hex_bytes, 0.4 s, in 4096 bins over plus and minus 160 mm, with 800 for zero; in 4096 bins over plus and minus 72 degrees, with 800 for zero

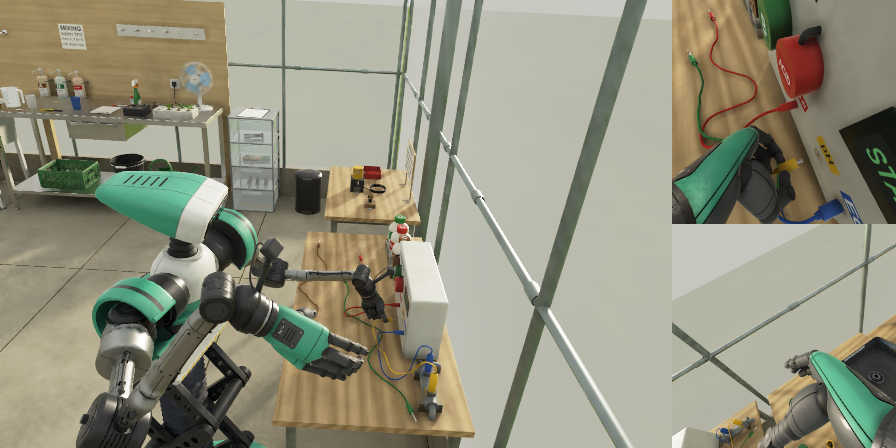R 24 528 624, 48 57 67, 73 16 -67, 96, tips 15 -12 123, 21 106 124, 4 106 125, -13 107 122, -28 104 102. L 227 1048 1300, 44 76 -47, -4 -51 -86, 1, tips 18 -36 105, 19 -58 107, 7 -45 62, -10 -43 56, -22 -41 51. Base. Camera 1111, 2 45 89, 100 -5 0

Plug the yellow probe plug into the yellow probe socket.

8008008008008008000008008008008008008008008008008008008008008008008128018078028017FBFFF800800800800800800800800800800800800800800800800800800
